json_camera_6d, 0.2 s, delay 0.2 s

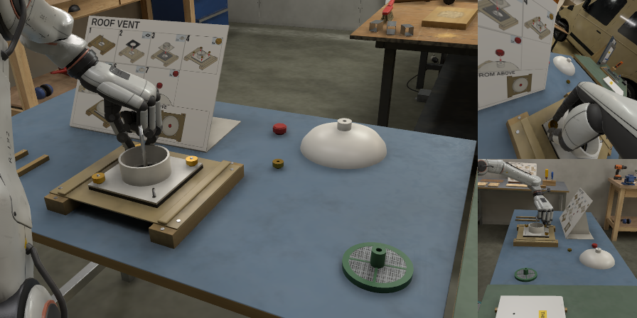R -213 -33 1049, 4 88 47, 100 -7 4, 8, tips 22 45 177, 22 85 179, 9 63 98, -14 59 88, -31 58 80. Base. Camera 526, -4 -88 -47
{"arm": {"position": [-0.213, -0.033, 1.049], "rotation": [-0.070, -0.471, 0.879, 0.997, -0.070, 0.042], "gripper": 0.008, "thumb": [0.022, 0.045, 0.177], "index": [0.022, 0.085, 0.179], "middle": [0.009, 0.063, 0.098], "ring": [-0.014, 0.059, 0.088], "little": [-0.031, 0.058, 0.080]}, "base": [0.000, 0.000, 0.000]}

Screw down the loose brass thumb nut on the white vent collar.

{"arm": {"position": [-0.213, -0.034, 1.050], "rotation": [-0.070, -0.472, 0.879, 0.997, -0.069, 0.042], "gripper": 0.014, "thumb": [0.014, 0.041, 0.177], "index": [0.030, 0.088, 0.178], "middle": [0.009, 0.063, 0.098], "ring": [-0.014, 0.059, 0.087], "little": [-0.031, 0.058, 0.079]}, "base": [0.000, 0.000, 0.000]}
